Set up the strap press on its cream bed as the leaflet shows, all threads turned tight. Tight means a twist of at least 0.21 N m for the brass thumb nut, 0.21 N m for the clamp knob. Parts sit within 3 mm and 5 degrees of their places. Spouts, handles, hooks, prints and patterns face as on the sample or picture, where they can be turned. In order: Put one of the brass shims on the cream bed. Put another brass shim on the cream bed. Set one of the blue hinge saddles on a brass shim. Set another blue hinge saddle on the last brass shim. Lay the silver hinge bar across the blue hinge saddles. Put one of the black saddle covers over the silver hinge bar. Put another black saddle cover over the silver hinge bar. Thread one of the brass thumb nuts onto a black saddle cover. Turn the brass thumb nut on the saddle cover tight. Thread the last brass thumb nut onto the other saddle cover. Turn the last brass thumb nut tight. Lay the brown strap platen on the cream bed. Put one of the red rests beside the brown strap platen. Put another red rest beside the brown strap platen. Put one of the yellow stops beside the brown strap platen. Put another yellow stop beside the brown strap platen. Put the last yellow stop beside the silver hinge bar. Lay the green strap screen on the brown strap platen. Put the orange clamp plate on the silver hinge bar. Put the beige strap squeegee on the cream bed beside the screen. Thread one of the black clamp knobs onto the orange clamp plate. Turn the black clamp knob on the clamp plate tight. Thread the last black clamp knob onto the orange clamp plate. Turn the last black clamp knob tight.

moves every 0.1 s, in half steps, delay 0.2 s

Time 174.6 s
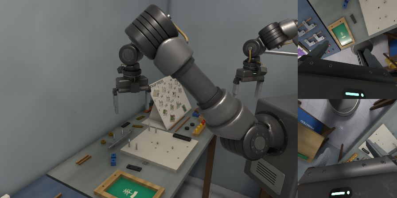C521 R607589490500600500406500465110e671498476 L485591456500600500594500535110e501513394

hold
R500498500 L500496500
R500490500e500490500 L500490500e500490500
R502480500e500478500 L500480500e500480500
R502470500e500470502 L500470500e498470500
R502462498e500462500 L502462498e500462500
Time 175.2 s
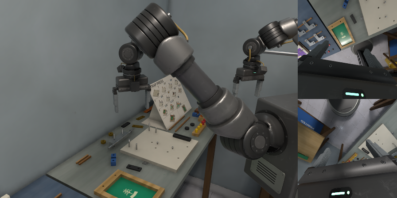C521 R607587490500600500406500465110e671497476 L485590456500600500594500535110e502512394

R500454498e500458498 L502454500e502456500
R500448500e503456494 L500448500e506454501
R500452500e503458496 L500452500e504456501
R500458500e500460500 L500458500e500460500
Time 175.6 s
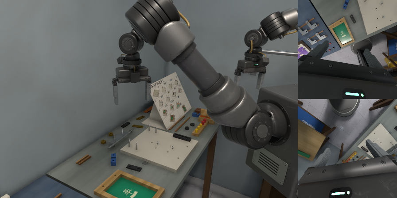C521 R607578489500600500406500465110e671489476 L485580456500600500594500535110e502504394

R500462500e500462502 L500462500e498462500
R500460502e500460500 L500460500e500460500
R500462500e500460500 L500460500e500460500
R500462500e500460502 L502462500e498460500
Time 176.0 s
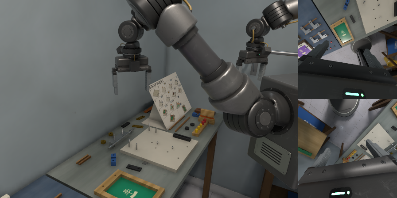C521 R607569489500600500406500465110e672480476 L485571456500600500594500535110e502495394

R502460500e500460502 L502460498e500460500
R500456500e500458498 L500456500e502458500
R500458500e500458498 L500458500e500458500
R500460500e500460500 L500460500e500460500
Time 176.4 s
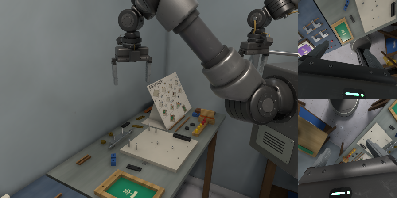C521 R607560490500600500406500465110e671471476 L485562456500600500594500535110e502486394

R500462500e500460502 L500462500e500460500
R500460500e500460500 L500460500e500460500
R502462500e500460502 L502462500e498462500
R502458500e500458500 L502458500e500460500
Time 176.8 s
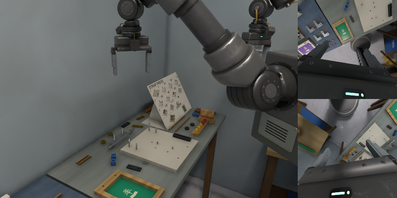C521 R607551490500600500406500465110e671462476 L485553456500600500594500535110e502477394

R500460498e500460500 L500458500e500460500
R500460498e500460500 L500458500e500460500
R500460500e500458500 L500460500e500460500
R500460500e500460500 L500462498e500460500
